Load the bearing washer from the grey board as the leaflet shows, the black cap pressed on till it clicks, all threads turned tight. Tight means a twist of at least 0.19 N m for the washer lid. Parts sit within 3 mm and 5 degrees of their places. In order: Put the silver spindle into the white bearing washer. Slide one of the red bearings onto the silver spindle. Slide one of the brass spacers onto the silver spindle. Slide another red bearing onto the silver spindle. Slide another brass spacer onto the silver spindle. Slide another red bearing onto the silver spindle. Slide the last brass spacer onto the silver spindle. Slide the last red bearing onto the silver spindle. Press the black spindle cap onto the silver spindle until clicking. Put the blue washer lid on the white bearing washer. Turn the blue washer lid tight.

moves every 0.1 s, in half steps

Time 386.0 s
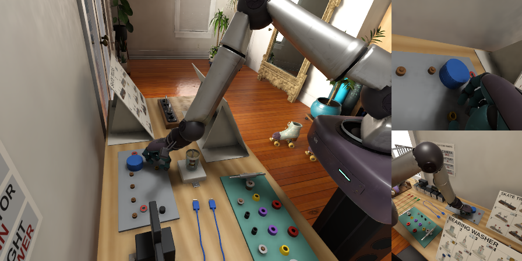C535 R481636387496600502411496546015t517526606i517568608m506544574r490540566l479540560e544507393

hold
hold
R502512500500502500500t500505500i500495500
R502522500
R502524500
R500516500i501495500
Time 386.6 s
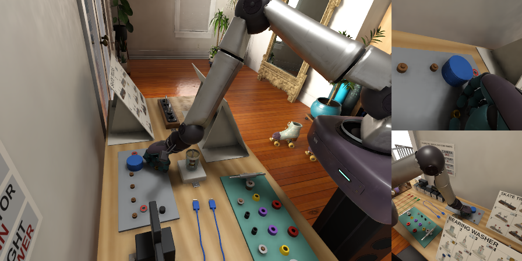C535 R481639387497600502412496547008t517530606i518564608m506544574r490540566l479540560e543509393

Rt500501500i500495500
Rt500497500i501495500
Rt500496500i500495500
Ri501495500
Ri500495500
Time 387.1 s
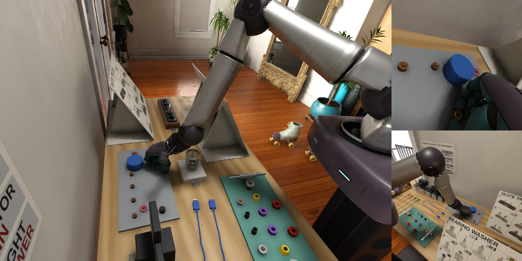C535 R481640387496600502412496547008t517527606i519557608m506544574r490540566l479540560e542510393

Ri501495500
hold
Rt501503499i501497498m500500499r500500499l500500499
R504490499t501506498i501497497m500500497r500500497l500500497
R508476499
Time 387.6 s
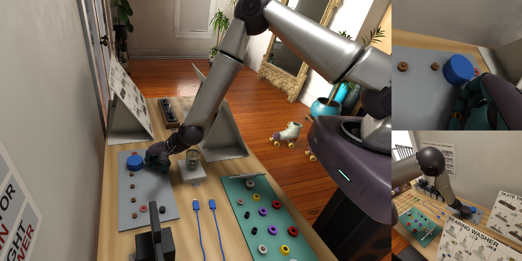C535 R481640387496600502412496547004t518530606i520554608m506544572r491540564l479540558e543510393

R522452499t500503499m500500497r500500497
R538430500i500496498m500500497r500500497l500500498
R555410502m500500497l500501498e551412504
R569400502m500500497r500500497l500501498
R577398501m500500497r499501498l500501498
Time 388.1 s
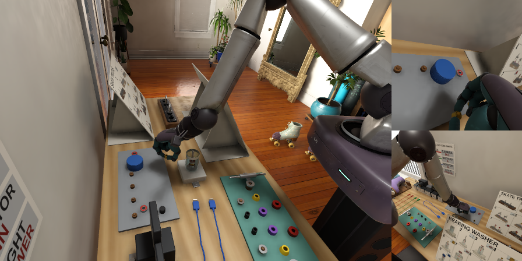C535 R490623387496600502412495547003t518531606i519555608m506544568r491540560l478541555e550496393

R583404500i501495497l500501498
R591424498m500501498r500501498
R597448500
R587474501e555468518
R569490500t499501499i501495498m500500499r500501499l500500499
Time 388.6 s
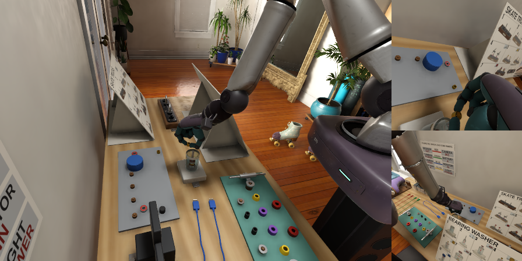C535 R507611387496600502412495547004t518531606i519555608m506545565r490541558l478541553e565479393

R540498500
R520500499500500500500
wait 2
R502498500
hold
R500506502504500499500
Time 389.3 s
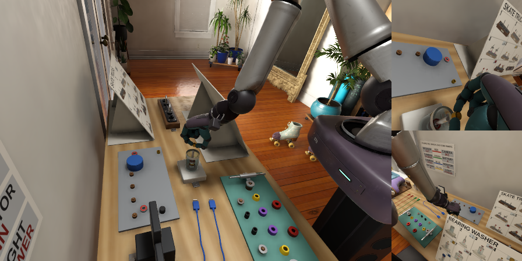C535 R512610387496600502412496547004t517531606i520554608m506545565r490542557l478541552e568479395

R499522504508500501500
R499532504512500500500
R498532502514500500500
R500526500
R502520498
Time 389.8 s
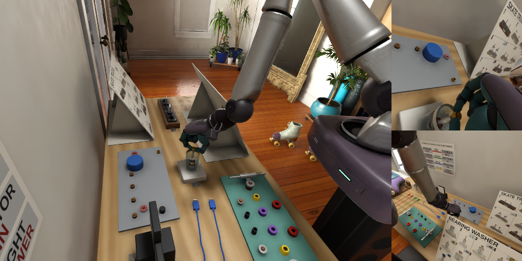C535 R511616388496599510412492547004t517531606i520554608m506545564r490542557l478541552e562484395

R502514500
R502506500502500500500
hold
hold
hold
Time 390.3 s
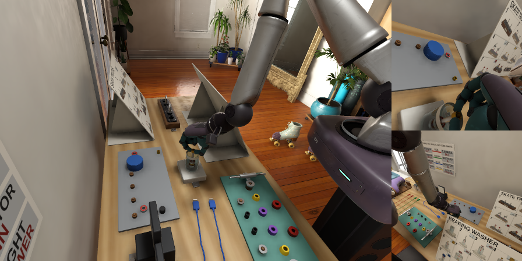C535 R511618388497599511412492547004t517531606i520554608m506545564r490542557l478541552e560486395

Ri500496498
R502500500t500501500i500499500
Rt500499500i500501500
Rt500496500i500503500
Rt500494500i500505500
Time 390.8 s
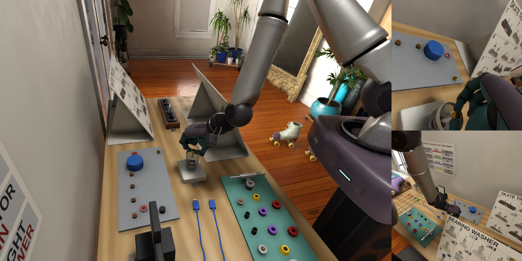C535 R511618388497599511412492547006t517529606i519556609m506545564r490542557l478541552e560486395

Rt499487501i498519499m500499504r500499504l500500502
Rt499492501i498516499m500499507l501497503
Rt499497500i498511499m500499507l500499503
Rt500502499m500500505r500500502
Rm500500503r500500502l500500502
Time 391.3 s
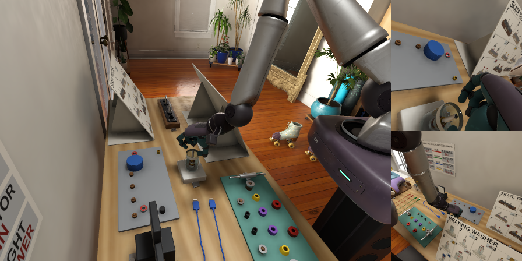C535 R511618388497599511412492547023t516520607i517573608m506543571r490541561l478540555e560486395

Rm500500502
R504498499r500500502
R504494497r500500502l500500502
R491484497498500500500
R469478497r500500502
R431480496496500501500l501500501e488490475
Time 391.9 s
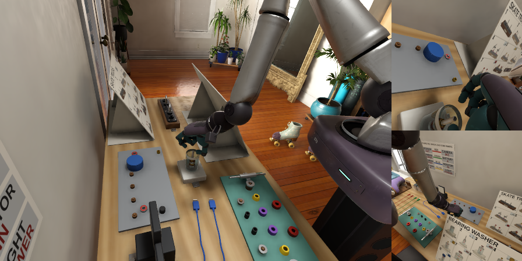C535 R510616387497599510412492547021t517521606i517573608m506543574r490541565l478539558e560485394

R400490497496498501500r500499501l501500501e471506472
R380508508496498501500e458526478
R376524521496496501500
R380538536496498501500
R386546546494498501500
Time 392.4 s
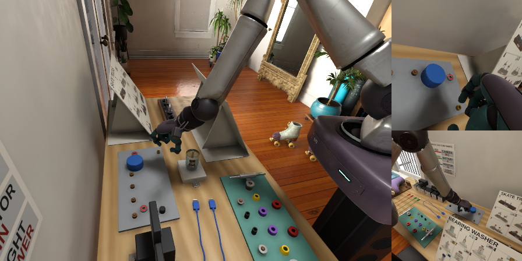C535 R486618390497600507411494545021t517521606i517573608m506543574r490540566l479539559e552490389

R391552555494498503500
R393556557
R397556556496496503500
R405554551496498501500
R425548540496498501500
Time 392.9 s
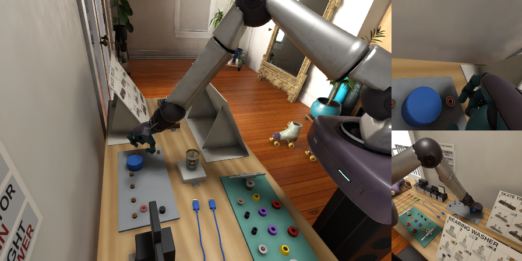C535 R463630401497600503410496544021t517521606i517573608m506543574r490540566l479539559e540506386

R447540526498498502500
R472526514
hold
hold
R502500500
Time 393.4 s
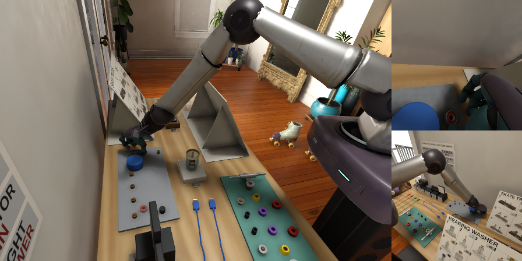C535 R456636405496600502410496543021t517521606i517573608m506543574r490540566l479539559e535514383

hold
hold
hold
R504514497t500505500i500495500
R506526497498500498500
R506530497i500495500
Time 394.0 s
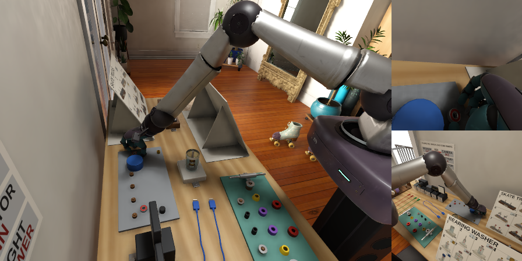C535 R456639404496600501410496543015t517525606i517568608m506543574r490540566l479539559e535516384

R504518499i501495500
R502508500i501495500e502514514
Rt501501500i501495500e504506512
Rt501503500i501495500
Rt500504500i500495500
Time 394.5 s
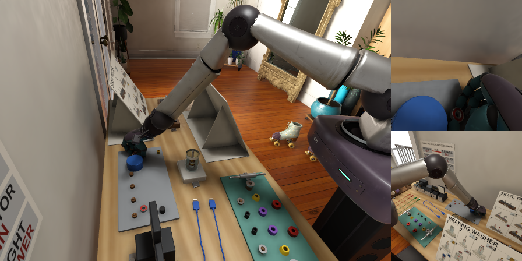C535 R456640404497600501410496543010t517527606i518562608m506543574r490540566l479539559e535518385

Rt500505500i500495500
Rt500501500i500499499
Rt500503499i500497498m500500498r500501498l500500498
R504500499m500500497r500500497
R506492497500498502500t501504499i501495498m500500497l500500497
R512482496m500500497r500500497
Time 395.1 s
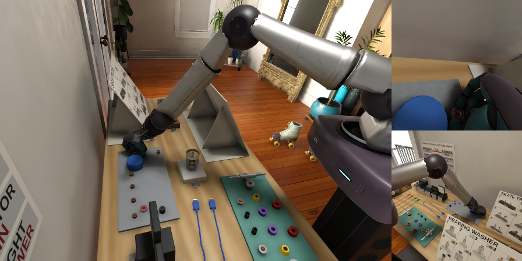C535 R457640404496600501410496543008t518530607i518562608m506543571r491540563l479540557e536518386

R533464491500496500500t500503498m500500497r500500497l501501498
R554448484500494500500m500500497l501501498
R581440476500494500500m500500497r500500497l500501498
R596436469500494500500
R604436466500494500500m500501497r499501498l500500498
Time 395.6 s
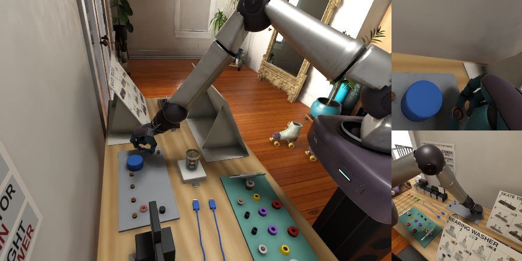C535 R468631401496600501408496540008t518530607i518562609m506543567r491540559l479541554e546506395

R606438466500492500500
R608438465
R608440465500492498500i501494497r500501499l500501499
R608438466
R608442465498494498500e579436512
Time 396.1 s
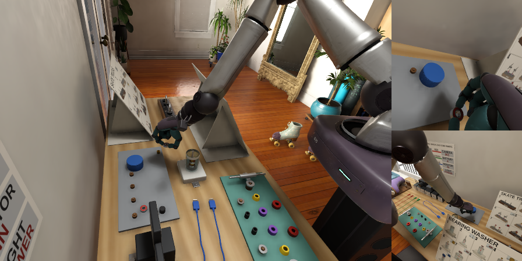C535 R491617394496600502407496535008t518530607i518562609m506544565r490541558l478541552e561491401

R606448468498494500500e579444514
R602458468498494500500e575456513
R585474473500494500500e556470510
R563488478e540486510
R539496488500496498500
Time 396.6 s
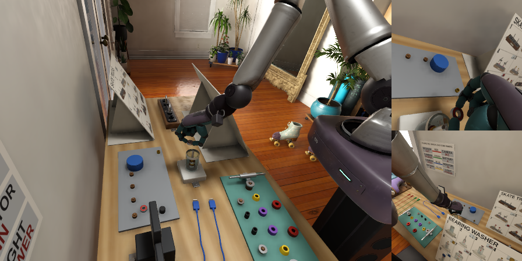C535 R509610388495600501405495532008t518530607i518562609m506544565r490542558l478542552e576482404

hold
hold
hold
R502500500t498502499r500501500
hold
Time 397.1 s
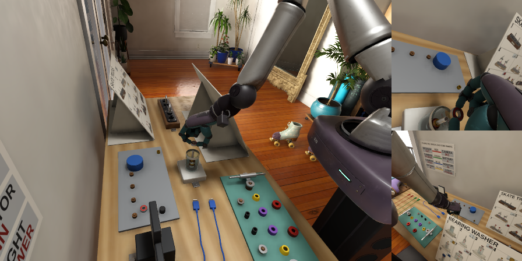C535 R512609387496600501405496531008t518530607i518562609m506544565r490542558l478542552e577482404

R502510500
R502526500
R500538500502500498500
R500538498
R500530498502500498500
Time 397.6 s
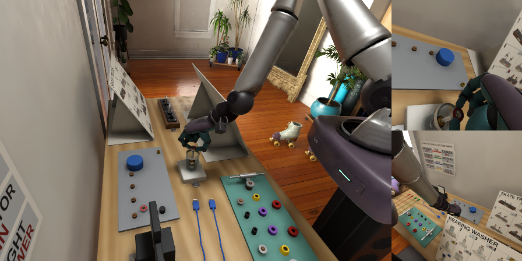C535 R512615387497600501405497531008t517530607i518562609m506544565r490542558l478542552e574486407

R502522500
R502514500
hold
hold
hold
Ri501495498
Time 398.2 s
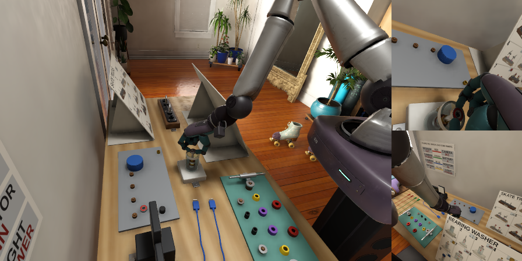C535 R512618387498600502405497531008t517530607i518562609m506544565r490542558l478542552e572489408

Rt500501499i500498499
R502500500t500499500i500501500
Rt500496501i500503500
Rt500494501i500505500
Rt500496500i499506500m500499504r500498503l500499502
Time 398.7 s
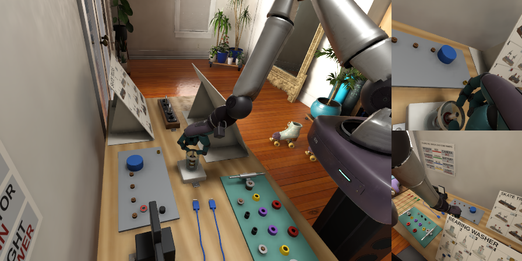C535 R512618387498600502405497531014t517526608i518566609m506544565r490542558l478542552e572490408

Rt500499499i499504499m500500506r500498504l501497503
Rm500499507r500498504l500499503
Ri500500499m500500506r500498503
R504496497r500499503l500500502
R502492500500502500500
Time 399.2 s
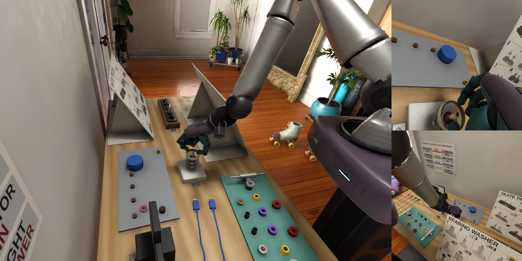C535 R512618387498600502405497531015t517526607i517568608m506543574r490539563l478540556e572490408

R496478503500506500500r500500502l500500502
R483466511500512502500l500500502
R458466529500520502500r500501501
R430480547500524502500r500501501e469486466
R412510560500526500500l501500501e446518478
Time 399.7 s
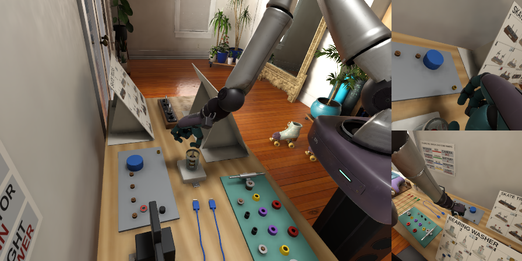C535 R504613392497600502409496542015t517526607i517568608m506544574r490540565l478540558e570485402

R408542562500528500500
R412566560500528502500r500500501
R418576557502528502500
R423578554502528502500
R431576549502526502500e436588491
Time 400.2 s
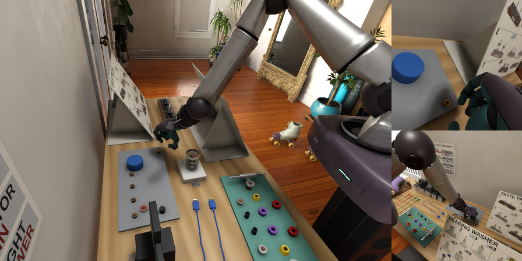C535 R485627405497600502420497559015t517526607i517568608m506544574r490540566l479540559e555498401

R445566537500524502500e450578493
R463554526500522502500
R482532513
hold
R500504502502502502500
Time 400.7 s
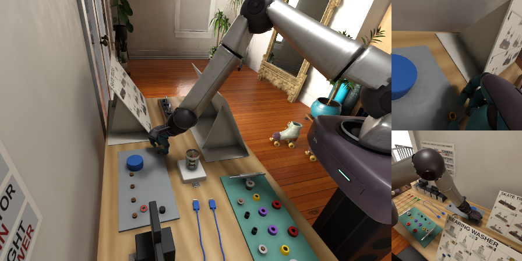C535 R479636409497600503427496568015t517526607i517568608m506544574r490540566l479540559e548510399

R502498500
hold
hold
hold
R502512498t500505500i500495500
R502524498
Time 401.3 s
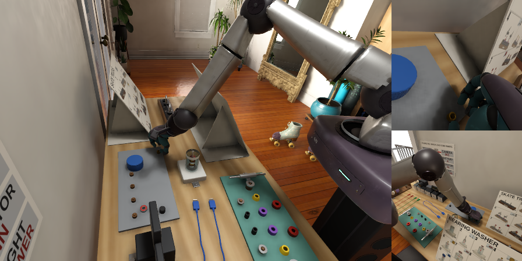C535 R479636409497600503427495568014t517526607i517568608m506544574r490540566l479540559e547510399

R504526497t501504500i501495500
R502518500t501502500i501495500
Ri501495500
Rt500502500i500495500
Rt500503500i500495500
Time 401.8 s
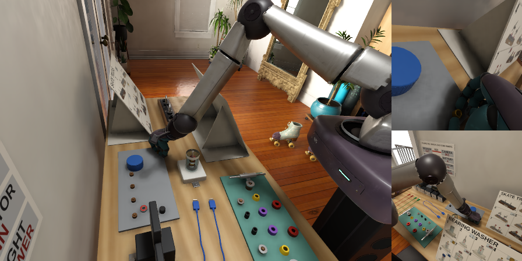C535 R479640409497600503427495568005t518531607i518560608m506544574r490540566l479540559e546514400

Rt500504500i501495500
Rt500502500i500499500
Rt500501498i500498498r500500499
Rt500502497i500496497m500500497r500500497l500500498
R502498498500498500500
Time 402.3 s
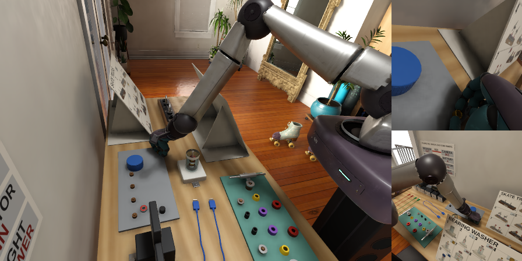C535 R479640409497600503427495568003t518533607i518558608m506543574r490540566l479540559e546514400

R506488497500494500500t501503499m500500497r500500497l500500497
R511474492500488500500t500503499m500500497r500500497
R528448482500480500500m500500497r500500497l500500498
R546426469500476500500m500500497r500500497l500501498e549428515
R566410458498474500500e565410516
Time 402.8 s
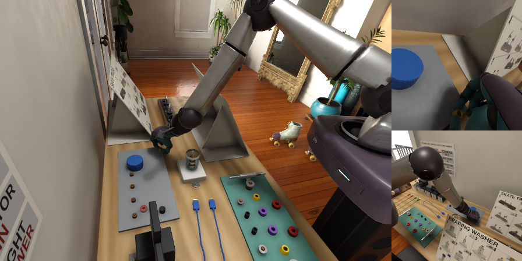C535 R482633407496600503421495561002t518534606i518557608m506544568r491540561l479540555e551506401

R579404450498472500500i501495498m500500497r500501498l500501498e574404511
R585404445498472500500e577402503
R588408440500472500500e580408496
R592426438500472498500m500501499r499501499l500500499e579424498
R594446439500472498500
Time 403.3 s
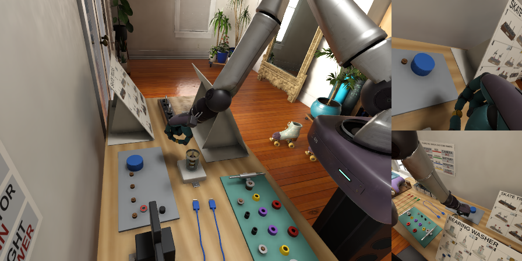C535 R500614395496600502410495544002t518534606i519557608m506544565r490541559l478541553e567487402

R583470447500476498500
R566486458500480500500r500501499
R540496472498486500500
hold
hold
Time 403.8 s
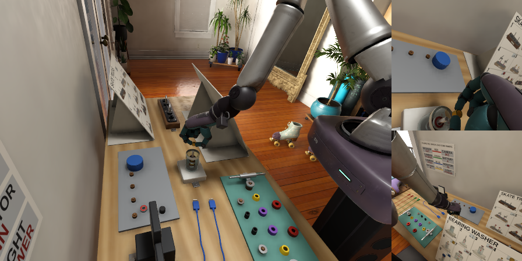C535 R512610387496600502405495531002t518534606i519557608m506545565r490542558l478541552e576483405

hold
hold
R500516500504500499500
R500530500506500501500
R500536500508500501500
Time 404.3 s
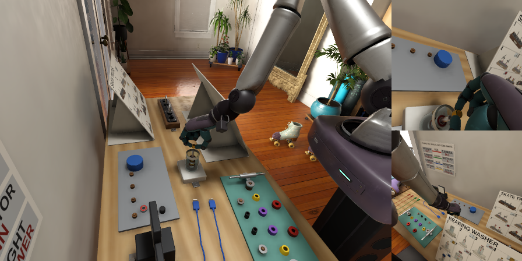C535 R512613387496600503405495531002t518534606i519557608m506545565r490542558l478541552e574485405

R502530500509500503500
R502522500
R504518497
R502510500
hold
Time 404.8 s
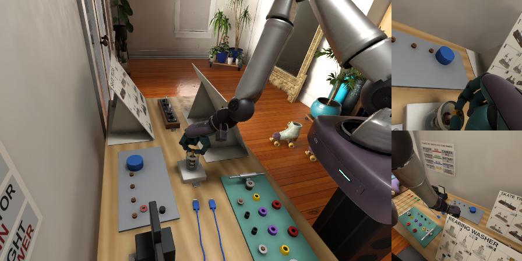C535 R512618387495600506405493530002t518534606i519557608m506545565r490542558l478541552e571490408

hold
hold
Rt500502499i500496498
R502500500t500501500i500499500
Rt500499500i500501500
Rt500496500i500503500
